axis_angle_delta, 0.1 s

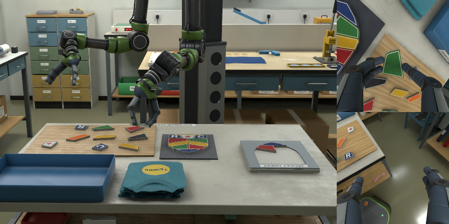R 542 -151 998, 54 36 -76, 52 -85 -2, 126, tips 0 -75 146, 12 74 147, -12 74 147. L 439 475 956, 27 18 -95, 96 2 28, 38, tips 0 28 146, 12 -26 146, -12 -29 146. Base. Camera 1111 1886 1435, -46 -84 -27, -87 48 0

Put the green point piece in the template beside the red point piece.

right position: 0.0 0.0 0.0
left position: -6.3 5.4 -0.1; rotation: 0.02 0.04 1.00 11.1; gripper: 2.3; thumb: 0.0 -0.6 -0.1; index: 0.0 0.2 0.0; middle: 0.0 0.7 -0.2
base: 0.0 0.0 0.0
